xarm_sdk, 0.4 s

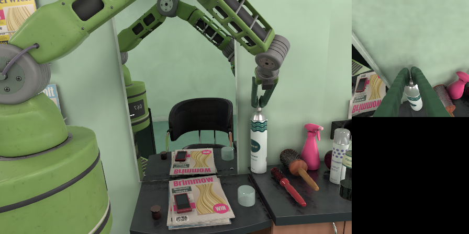R 837 -190 314, 62 45 -64, 58 -81 0, 4. Camera -52 -651 567, 65 70 -29, 71 -70 -10
arm.set_servo_cartesian([836.9, -189.5, 314.2, -179.6, -50.3, 35.3])
arm.set_gripper_position(22)

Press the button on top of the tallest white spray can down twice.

arm.set_servo_cartesian([837.1, -189.9, 297.7, -179.6, -50.4, 35.3])
arm.set_gripper_position(23)
